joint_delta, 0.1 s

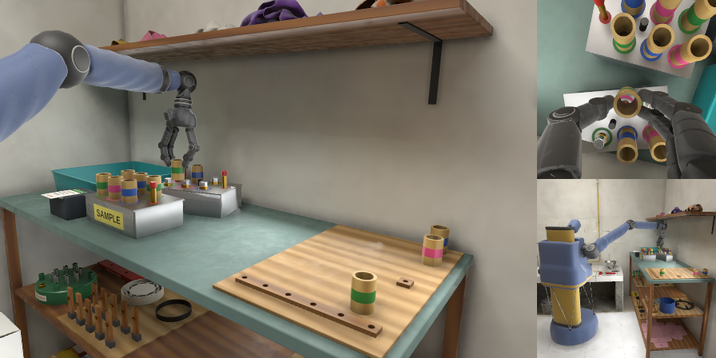R joints -48 148 -28 41 -45 95 60, 734 -897 179, -11 15 -98, 84 54 -1, 35, tips 0 -30 176, 15 28 178, -15 28 178. Torso joints 390. Base. Camera -522 -526 372, 85 -49 -19, -50 -87 2

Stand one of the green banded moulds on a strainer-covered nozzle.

R459495533430550531628485t500512497i500491498m500491497 B500500500
